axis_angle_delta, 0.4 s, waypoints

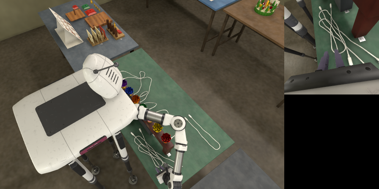R 262 -372 851, 6 70 -71, 100 -9 0, 20. Base. Camera -8 -602 2248, 32 47 -82, 81 -58 -2

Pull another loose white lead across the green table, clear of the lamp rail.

position: 0.2 4.4 -3.7; rotation: 0.00 -0.01 -1.00 2.1; gripper: 2.0
base: 0.0 0.0 0.0
